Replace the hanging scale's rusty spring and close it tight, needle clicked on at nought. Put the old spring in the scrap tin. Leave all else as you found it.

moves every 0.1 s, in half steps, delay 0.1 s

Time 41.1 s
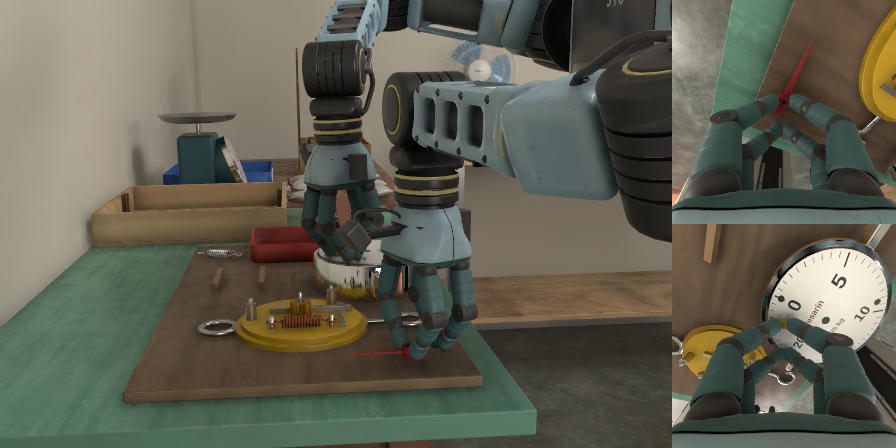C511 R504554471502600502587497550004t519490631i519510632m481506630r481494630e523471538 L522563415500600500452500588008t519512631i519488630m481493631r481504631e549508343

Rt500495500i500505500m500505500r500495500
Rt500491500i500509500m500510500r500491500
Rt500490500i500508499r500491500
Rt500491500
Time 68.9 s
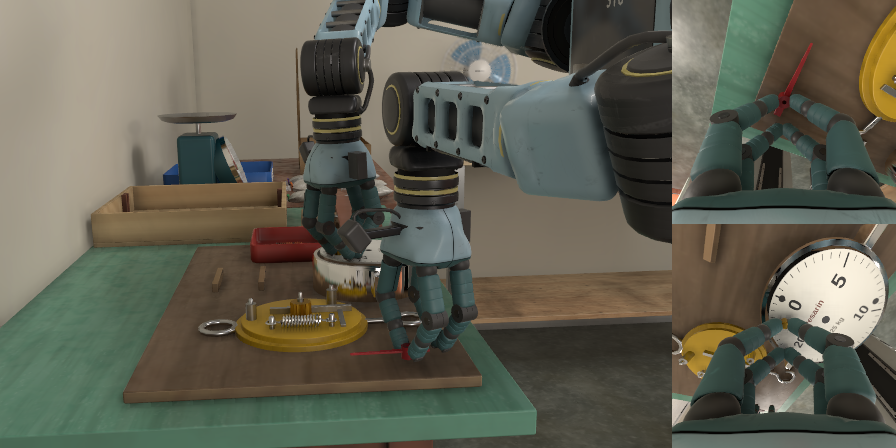C511 R504553471505600503587494550003t519492631i519511632m481506630r481494630e523469537 L522563415500600500452500588008t519512630i519488630m481493631r481504631e549508343

R502478500
R502476502
R502482500 Li501512495
Li501512495
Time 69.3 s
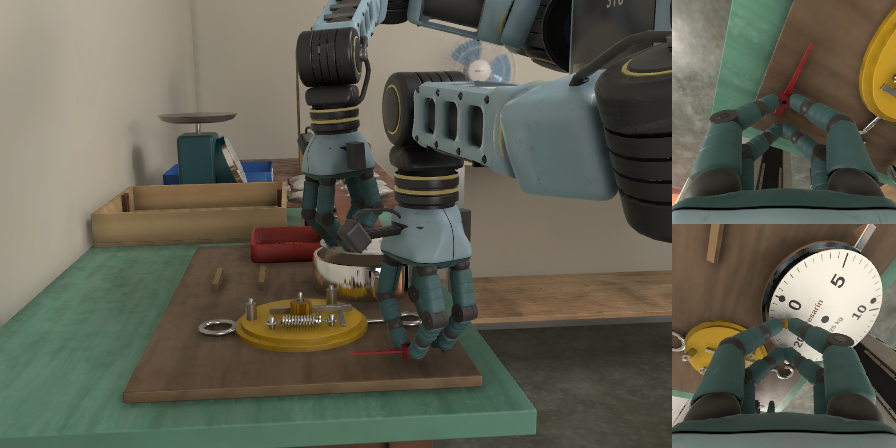C511 R504549471506600503587493550003t519492631i519511632m481506630r481494630e524468537 L522563415500600500452500588008t519512630i519488630m481493631r481504631e549508343

Li501512495
Li501512495
Li501512495
Li501512495
Li501512495
R500498498 Li501512495
R489500476e490498472 Li501512495
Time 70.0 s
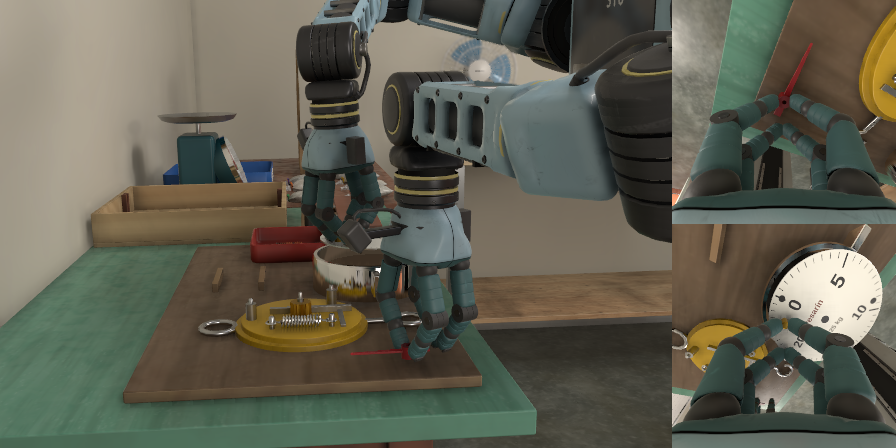C511 R504549471506600503587493550003t519492631i519511632m481506630r481494630e524468537 L522563415500600500452500588008t519512630i519488630m481493631r481504631e549508343

R475500448t500508497i500484493e478502441 Li501512495
R458502420 Li501512495
R449502402502500498500 Li501512495
R444502394 Li501512495
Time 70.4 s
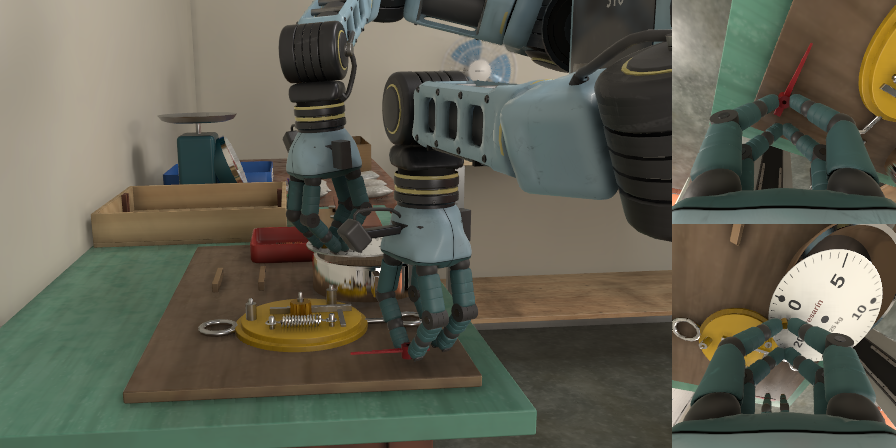C511 R497549459507600504586492550003t519491631i519511632m481506630r481494630e519469524 L522563415500600500452500588008t519512630i519488630m481493631r481504631e549508343

R444502392 Li501512495
R446502392498500500500 Li502512495
R447504398500498500500 Li502512495
R459514418 Li502512495
